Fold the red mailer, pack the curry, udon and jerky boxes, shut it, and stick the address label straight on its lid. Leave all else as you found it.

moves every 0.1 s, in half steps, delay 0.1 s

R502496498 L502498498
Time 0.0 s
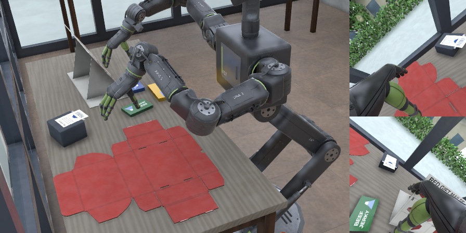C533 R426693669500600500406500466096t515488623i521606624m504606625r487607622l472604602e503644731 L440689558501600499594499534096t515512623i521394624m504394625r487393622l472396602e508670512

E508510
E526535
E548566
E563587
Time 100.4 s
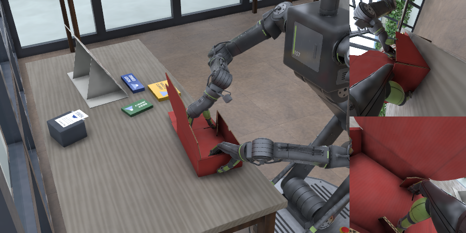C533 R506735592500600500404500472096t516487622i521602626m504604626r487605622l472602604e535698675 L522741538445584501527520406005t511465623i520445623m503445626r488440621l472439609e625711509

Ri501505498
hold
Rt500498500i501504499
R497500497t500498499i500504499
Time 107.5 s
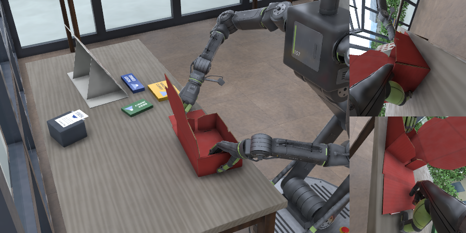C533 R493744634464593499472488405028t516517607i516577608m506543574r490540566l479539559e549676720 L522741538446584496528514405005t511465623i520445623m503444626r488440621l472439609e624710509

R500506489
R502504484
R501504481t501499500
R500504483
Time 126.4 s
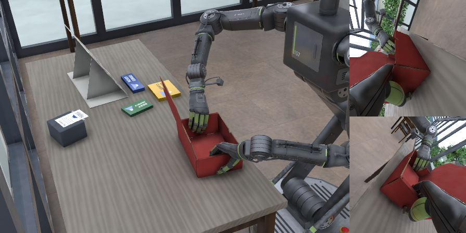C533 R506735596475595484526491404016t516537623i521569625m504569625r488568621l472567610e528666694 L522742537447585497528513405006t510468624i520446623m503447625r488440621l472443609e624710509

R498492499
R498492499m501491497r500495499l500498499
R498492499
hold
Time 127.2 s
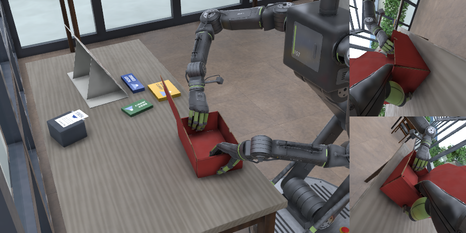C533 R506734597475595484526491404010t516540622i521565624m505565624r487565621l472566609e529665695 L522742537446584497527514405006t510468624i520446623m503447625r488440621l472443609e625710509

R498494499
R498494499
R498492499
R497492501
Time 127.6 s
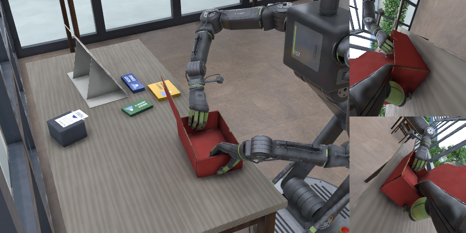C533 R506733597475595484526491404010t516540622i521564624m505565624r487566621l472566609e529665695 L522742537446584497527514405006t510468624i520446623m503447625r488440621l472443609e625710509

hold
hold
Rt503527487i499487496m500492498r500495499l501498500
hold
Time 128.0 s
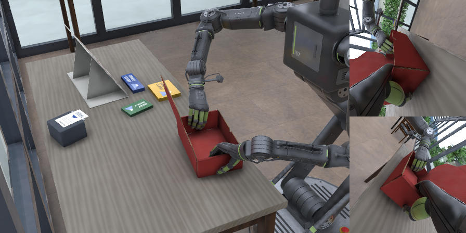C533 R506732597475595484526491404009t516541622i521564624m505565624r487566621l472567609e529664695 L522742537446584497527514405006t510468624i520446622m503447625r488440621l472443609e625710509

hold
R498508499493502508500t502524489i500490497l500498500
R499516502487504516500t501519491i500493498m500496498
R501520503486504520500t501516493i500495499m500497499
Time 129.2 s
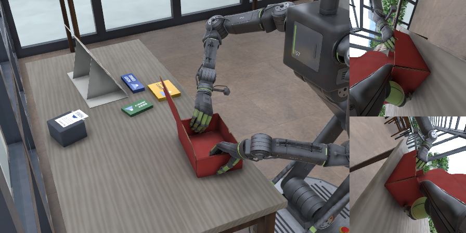C533 R505737598453583471525481405007t515541623i521562624m504563625r488565621l473567609e535676703 L522742538447584494529512405006t509468624i520447622m504448625r488440621l472443609e625710509

R499512497m500500499
R499518497
R499522497t501508497r500497499
R499528497m500499500
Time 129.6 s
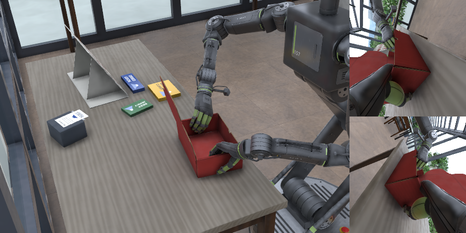C533 R505738597452583470525481405007t514540623i520561624m504563624r488564622l472567609e535676703 L522742538446584494529512405006t509468624i520447622m504448625r488440621l472443609e624710509

R498532499t502508497
R498536499t502510496r500499500l500499500
R498540499 L505540504
R500540500
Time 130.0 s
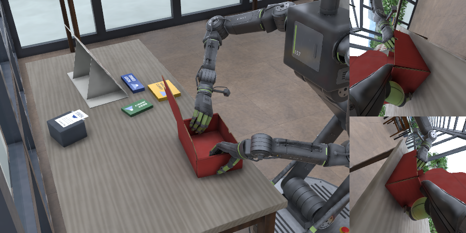C533 R505738597453583470525479405007t513540623i520561624m504563624r487564621l472567609e535676702 L522742538446584494529512405006t509468624i520447622m503448625r488440621l472443609e624710509

R498540499t503510497
hold
R497540501
Rr500498500
R495502496500500500500
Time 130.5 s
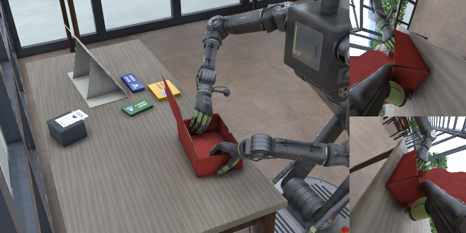C533 R505738597454583470524479405007t513540623i520561624m504563624r487564622l472567609e535676702 L522742538446584494529512405006t509468624i520447622m503448625r488440621l472443609e624710509

R496500499503498503500t503504499i500503500m500502500r500501500l501501500
Rt502491501i500507501m500506501r500505500l500504500
R501504498t501484501i501510501m500508501r500507500
R500498500t500483501r500506500l500505500
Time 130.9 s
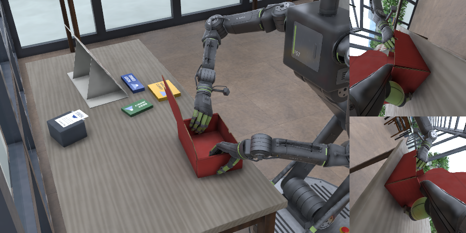C533 R505738597453583470525481405016t515535623i520566625m504567625r487567622l472570609e535675702 L522742538447584494529512405006t509468624i520447622m503448625r488440621l472443609e625710509

R498460499t500490501
R497420497500502500500
R501398496499510497500
R509396495498520493500
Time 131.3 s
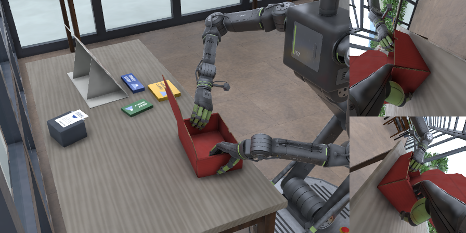C533 R505729597453583470525480405034t515522624i521571625m504571625r487572622l473573609e535671704 L522742538446584495529512405006t509468624i520447622m503448625r488440621l472443609e625710509

R502404490497536486500
R491412484495550479500e488496482 L505540504
R483420478494556476500e476490463
R476420473494558476500
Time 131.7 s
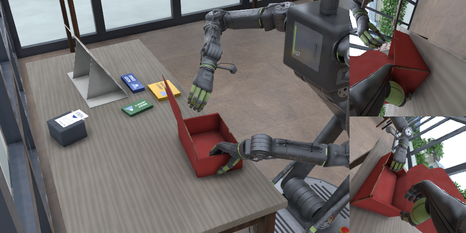C533 R506708596455587480499477403034t515522625i521571625m504571625r487572622l473573609e534669704 L522742538446584495529512405006t509468624i520447622m503448625r488440621l472443609e624710509

R472424472493558476500
R469426470493558476500
R467426470494560476500
R466426472494560476500
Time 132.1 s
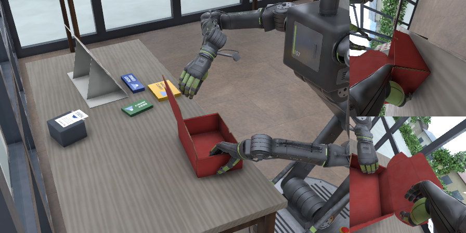C533 R501692591465594492454476415034t515522625i521571625m504571625r487572622l473573609e527665692 L522742538446584495529512405006t509468624i520447622m503448625r488440621l472443609e624710509

R466426472494558476500e477454418
R465428473494558476500e484446416 Le508512512
R465428473495558479500
R462428472495556479500
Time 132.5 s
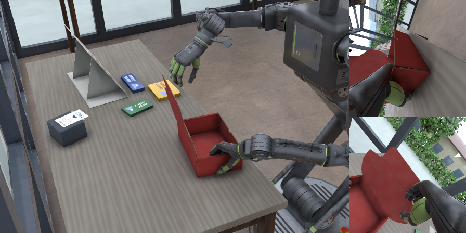C533 R495676586481598499419484444034t515522625i521571625m504571625r487572622l473573609e522656674 L522742538446584495528512405006t509468624i520447622m503448625r488440621l472443609e625710509

R448430464496542483500
R433438458497524490500
R427464460499510497500
R433492467
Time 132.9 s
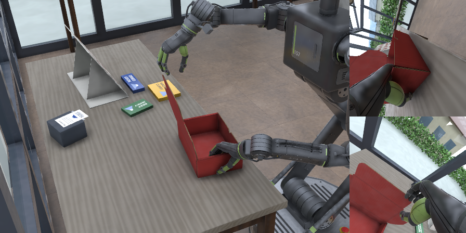C533 R486661579494600500404495472034t515522625i521571625m504571625r487572622l473573609e522645655 L522742538446584495529513405006t509468624i520447622m503448625r488440621l472443609e625710509

R462522483
R488538497
R503546503
R505542504500500500500e496520516
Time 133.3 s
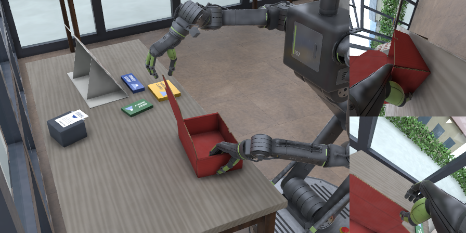C533 R478663574494600500404495474034t515522625i521571625m504571625r487572622l473573609e523645650 L522742538446584495528513405006t509468624i520447622m503448625r488440621l472443609e625710509

R501526503e497508507
Re500502506
R498502499
hold
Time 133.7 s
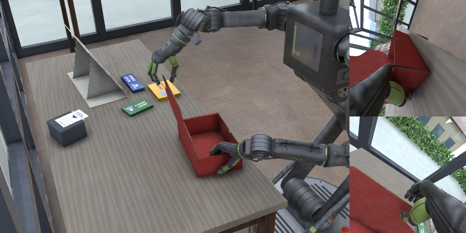C533 R479668575494600499404494474034t515522625i521571625m504571625r487572622l473573609e523648652 L522742538446584495528513405006t509468624i520447622m503448625r488440621l472443609e625710509

L505538504
hold
hold
R499498502
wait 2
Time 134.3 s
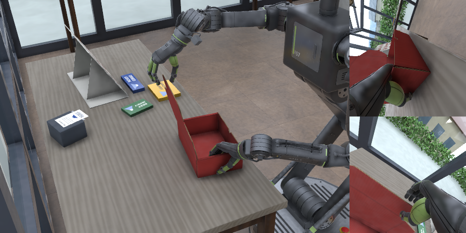C533 R479668575494600500404494474034t515522625i521571625m504571625r487572622l473573609e523648652 L522742538446584495528513405006t509468624i520447622m503448625r488440621l472443609e625710509

hold
R499508497t500507499i500496500m500496500r500494500l500496500
R500516494499502502500t500507499
R503520493t500506500i500496500m500495500r500494500l500496500
R503516493497502501500i500496500m500495500r500494500l500495500
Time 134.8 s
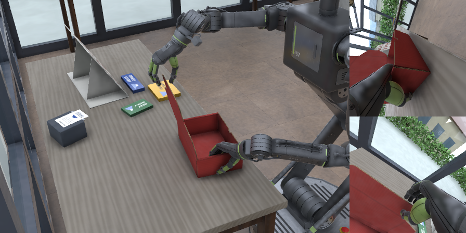C533 R479670574494600499404494474026t515527624i521568625m504568625r487567622l473570609e523649652 L522742538446584495528513405006t509468624i520447622m503448625r488440621l472443609e625710509

R500510496t500503500i500496500m500496500r500494500l500495500
Rt500504500i500496500m500495500r500494500l500495500
Rt500504500i500496500m500495500r500494500l500495500
Rt500504500i500496500m500495500r500494500l500494500
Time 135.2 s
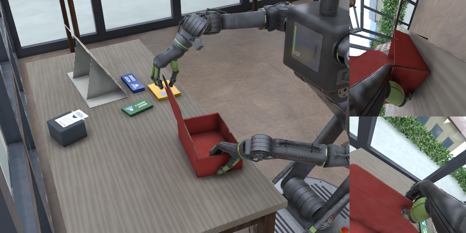C533 R480672573493600498403493475017t515531624i521564625m504562625r487560622l473565609e523650652 L522742538446584495528513405006t509468624i520447622m503448625r488440621l472443609e625710509

Rt500504500i500496500m500495500r500494500l500494500
R500500500499500504500t500504500i500496500m500495500r500495499l500494500
R506502502496500522500t500504500i500496500m500495500l500494500
R513502505490500541500t500499500i500496500m500495500
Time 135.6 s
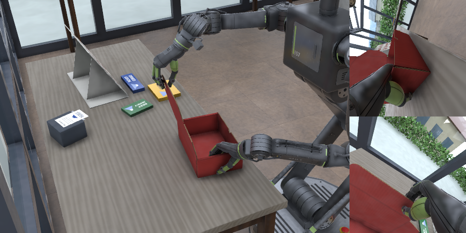C533 R480672573492600498403492475007t515536624i521559625m504556625r487553622l473557610e522650652 L522742538446584495528513405006t509468624i520447622m503448625r488440621l472443609e625710509

R523504507487500549500t500500499i500495500l500499499
R529506507486500551500t500501499i500495500
R534512507488500553500t501503500i500498500l501498499e500526528
R534518507487500555500t502513497i499496498m500498499l501498499e501526520
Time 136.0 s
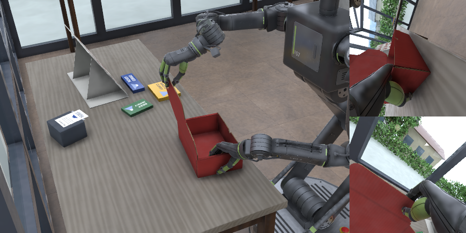C533 R483672575459591489412458478004t514534624i521553626m504551625r487552622l472557610e522656660 L522742538446584495529512405006t509468624i520447622m503448625r488440621l472443609e624710509

R533524504485500559500t503523492i499490495m500495497r501497499
R528532505485500559500t504530487i499486493m500493496r501496498l502496499
R525536503486500557500t504527488i499488494r501495498
R521540502486500557500i498489495m501492496e507544488
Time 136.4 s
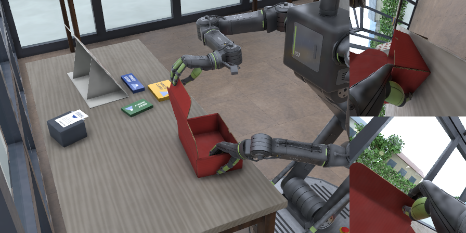C533 R489673576426564481438423484000t514538624i522552624m504551625r487553622l471558610e522662664 L522742538447584495529512405006t509468624i520447622m503448625r488440621l472443609e624711509

R517544500486500557500t504524489m501491495r501494497e509542478
R513548499485500559500t504523490l501496499e512552475
R511550500485500559500e521576480
R507546498486500552500e527588485
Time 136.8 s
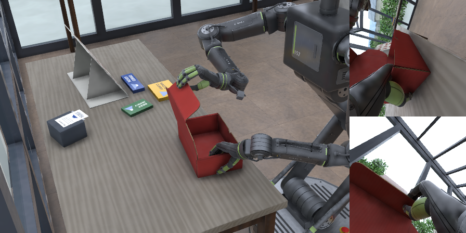C533 R493678577406525476476403494000t514539623i520552624m504552625r487553622l472556609e524671661 L522742538446584495529512405006t509468624i520447622m503448625r488440621l472443609e624710509

R503532497491500533500e521560491
R500516496
hold
hold
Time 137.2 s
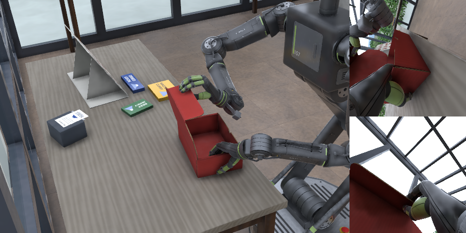C533 R494683578403498475502400501000t514539623i520552624m504551625r487552621l472554609e527683660 L522742538446584495529512405006t509468624i520447622m503448625r488440621l472443609e624710509

hold
R495504496502500494500
R491488494508502469500
R485472494515502441500
R481464493517502429500e485458522
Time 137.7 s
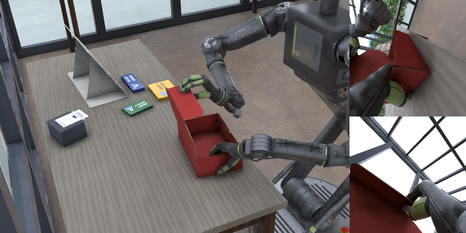C533 R494682577403507476493400498000t514539623i520551624m504551625r487552621l472554609e527682661 L522742538446584495529512405006t509468624i520447622m503448625r488440621l472443609e624710509

R479464494517500431500e485450511
R480470492515500441500e487456506
R479476494512500453500e491462494
R487488495507500472500
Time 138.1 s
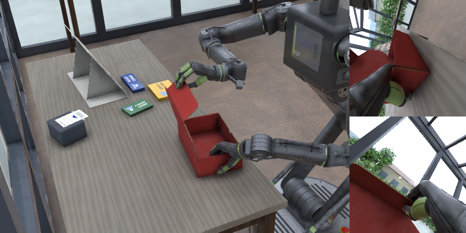C533 R491676576418554479448416487000t514538623i520551624m504551625r487552621l473554609e524673664 L522742538446584495528512405006t509468624i520447622m503448625r488440621l472443609e625710509

Rt505524489i500491496r501496499
hold
hold
hold
Rt503519493i500493498m500493497 L505526504t505488498m501503499
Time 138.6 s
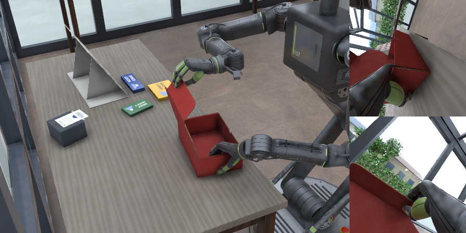C533 R490675576426564481438423484000t514538623i520551624m504551625r487552621l473554609e523670664 L522742538446584495528513405006t509468624i520447622m503448625r488440621l472443609e625710509

Rt501506498i500498499m500498499r500499499 L505514504t502496499m500501499
Rt500499500i500501500m500501500r500501500l500501500 L505512504t500501500i500499500m500499500r500499500l500499500
R502496501t500497500i500503500m500503500r500503500l500504500 Lt500503500i500497500m500497500r500496500l500497500
R516474504500500496500t500496500i500505500m500505500r500504500l500506500 Lt500504500i500494501m500495500r500494500l500494500
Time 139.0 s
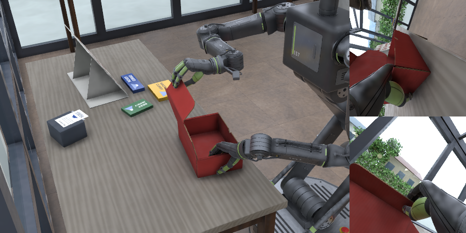C533 R489675576426564481438423484000t514537624i520552624m504552625r487552621l473554609e523670664 L522742538447585495528512405007t509470624i520447622m504447625r488440621l472443609e625710509

R531448508501500492500t501483500i500516500m500517500r500519500l499514501 L505506504t504515500i500481502m500481500r500484501l500480500
R539428511502502490500t501473500i500524501m501527500r500530500l500522501 L506476502t506529499i500472503m500469500r500478502l500475501
R541424512503502493500t501479500i500523501l500519501e493454484 L506440500t505522500i501471502r500482501l499478500
R529450507501500496500i500516501m500515500l501513499e496466488 L510408502t502510500i501483501m500483500r500487500l501488499
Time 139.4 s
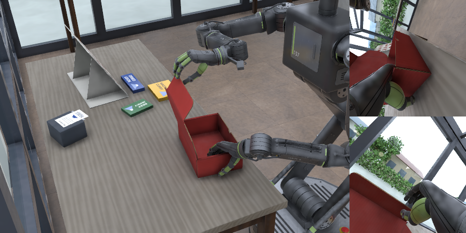C533 R494666577429568482434427484033t514521624i520568625m504569625r487571622l472570610e522666663 L522740538447585496527512405043t512486625i520428625m504427626r488423622l472423611e625710508

R511482504r500504500l500509499e500488494 L517400505r500494499l501493498
R501496503 L519404501
L521416495503494499500
L524412493509472493500t501500500
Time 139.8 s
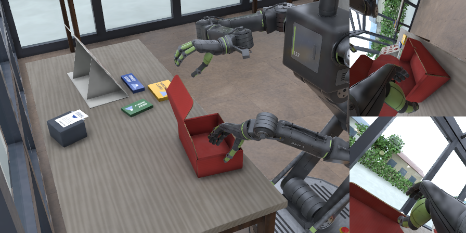C533 R498660578430569482433428483059t515509624i521584626m504584625r487585622l472586609e522661661 L525720538446584496527513405070t514496625i521411626m504411626r488411622l473409609e624704503

R501498503500500500500 L528400490516448487500
L530396490519438484500
L527396491522436483500
L525396491524436484500
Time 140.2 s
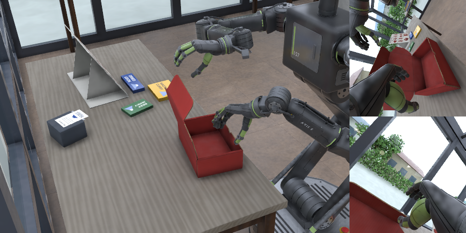C533 R498660578430570482433428483060t515509624i521584626m504584625r487585622l472587609e522661661 L531700535456589488557518420070t515496625i521411626m504411626r488411621l473408608e624697498

L526396489522436483500
L528394490522436483500
L532398489522436483500
L546408482522436483500e469416479
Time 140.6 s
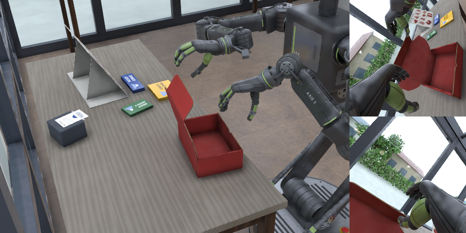C533 R498660578430570482433428483060t515509624i521584626m504584625r487585622l472587609e522661661 L537678532474595486589519458070t515496625i521411626m504410626r488411621l473408608e615687495

L560426472522436483500e507402466
L578456462519436484500e549410459
L591482454519438484500e583426458
L602494450516450487500e621432462
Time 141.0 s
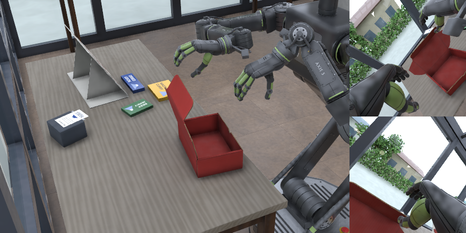C533 R498660578430570482433428483060t515509624i521584626m504584625r487585622l472587609e522661661 L550663526491599492599510507070t515496625i521411626m504410626r488411621l473408608e615668488

L603498451513464490500e640444474
L589498460509480495500e628462491
L565498472
L536498486
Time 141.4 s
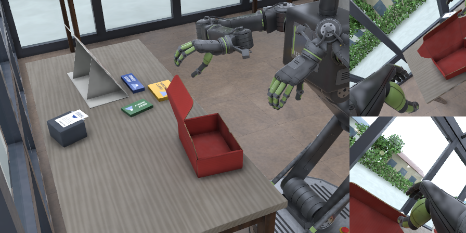C533 R498660578430569482433428483060t515509624i521584626m504584625r487585622l472587609e522661661 L571663516499600500593501536070t515496625i521411626m504410626r488411621l473408608e643656483

hold
hold
hold
hold
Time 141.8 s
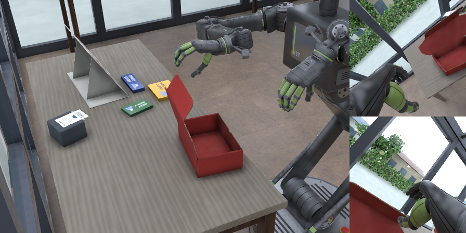C533 R498660578430570482433428483060t515509624i521584626m504584625r487585622l472587609e522661662 L575663514499600501593501536070t515496625i521411626m504410626r488411621l473408608e650655483

hold
R505496504
R507494505
L502498501
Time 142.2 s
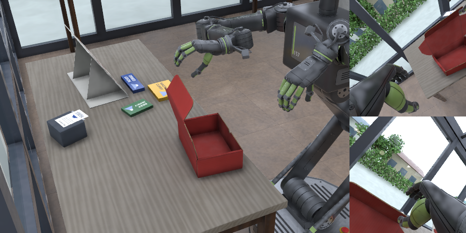C533 R498660578430569482433428483060t515509624i521584626m504584625r487585622l472587609e522661662 L576663514499600501593501536070t515496625i521411626m504410626r488411621l473408608e650655483

R503496503
hold
hold
hold
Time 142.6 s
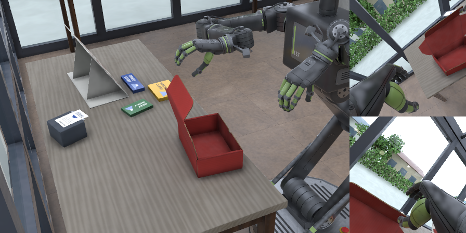C533 R499660578430570482433428483060t515509624i521584626m504584625r487585622l472587609e522661661 L576663514499600501593501536070t515496625i521411626m504410626r488411621l473408608e651655483

Rt500498501i501504499m500501500
Rt500486500i501517496m500510499r500504500l500501500
Rt499472495i500532490m500523495r500514498l499510497
Rt499464486i500533487m500532490r500528493l499520491
Rt500470484i500526487m500530488r500536486l498528483
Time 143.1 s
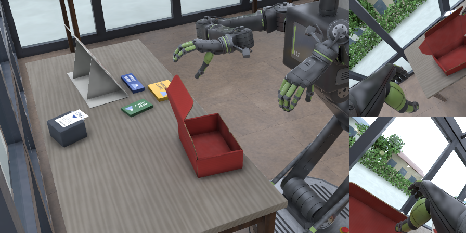C533 R499660578430569482433428483096t514488622i521609619m504601622r487595621l472593608e522661661 L576663514499600501593501536070t515496625i521411626m504410626r488411621l473408608e651655483

Rt500483487i500515490m500523488l499525480
Rt501493493r501513493l499515486
Rr500508495
Rt501500500i500500501m500500501r500503498
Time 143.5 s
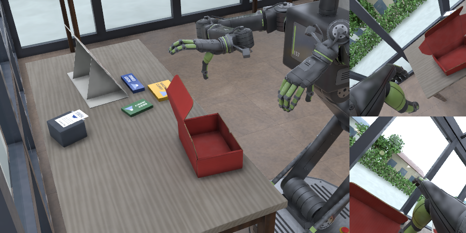C533 R499660578430569482433428483096t515464607i521629607m504629609r488626608l471620589e522661661 L576663514499600501593501536070t515496625i521411626m504410626r488411621l473408608e651655483

R497498523t500508508i500488510m500489510r500495504l501495505
R491498550t500509508i500498502m500499500r500495504l501500500
R480498583502500494500t500509506i500495502m500497500r500494505l500499501
R472498607503498488500t500502501i500495504m500495504r500495504l500498502e514498617
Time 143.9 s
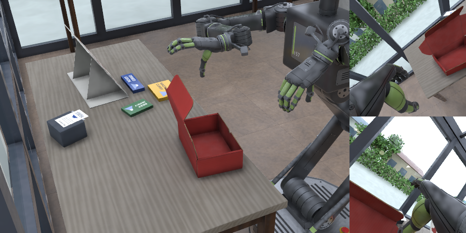C533 R497660585431570482433428482096t515472614i521624612m504625613r488624610l472618591e522661667 L576663513499600501593501536070t515496625i521411626m504410626r488411621l473408608e651655483

R469496621505496483500i500496503m500496504r500495504e527488633
R470494624506496479500t500499500i500497503m500496504
R469494621507496477500t500501501i500498502m500497502
R469496621508496475500t500503501i500500501m500499500
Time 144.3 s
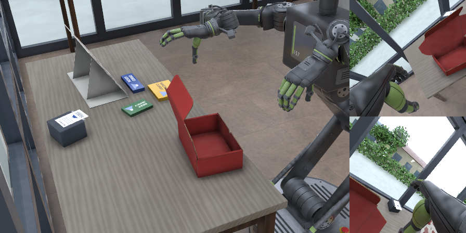C533 R491660610441579484424439478096t515473615i521619616m504620617r488619614l472615594e527660693 L576663514499600501593501536070t515496625i521411626m504410626r488411621l473408608e651654483

R469496621508496475500t500508503i500494502m500496501
R467496620507496477500t500501500i500499500m500499500
R468502619507496477500
R470512619507496477500t500497499
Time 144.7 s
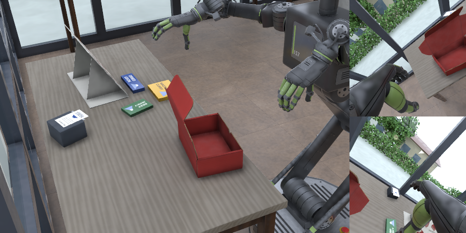C533 R484660636456589487415455472096t515478617i521616617m504617618r488619615l472615594e541657716 L576663514499600501593501536070t515496625i521411626m504410626r488411621l473408608e651654483

R472534609507496477500
R475560596510496476500
R478580582510496476500 L502498501
R479592574509496478500
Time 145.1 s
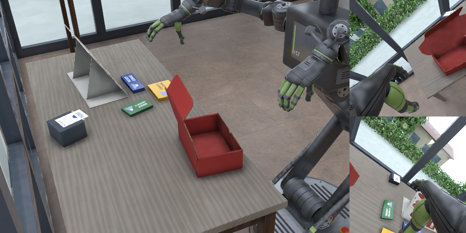C533 R479670658474596492410473466096t515476616i521618617m504618618r488619615l472615594e555655728 L576663514499600500593501536070t515496625i521411626m504410626r488411621l473408608e651654483

R481600570509496478500
R483598569507496477500
R483598569507496477500
R481598570508496480500
